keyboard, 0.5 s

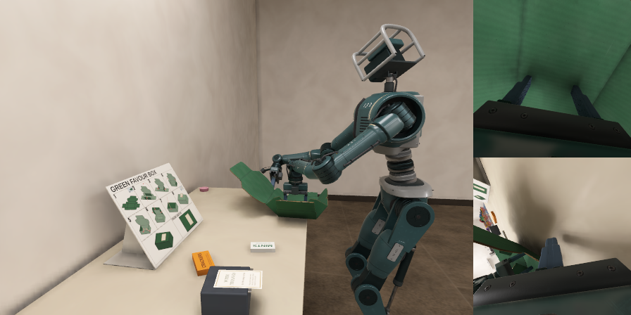R 187 454 1623, -28 68 -68, 17 73 66, 0. L 267 471 1340, 0 100 -1, 97 0 -26, 79. Base. Camera 1266, -1 16 99, 100 4 0

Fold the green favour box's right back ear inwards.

R> d28 r3 s37 e2 j1
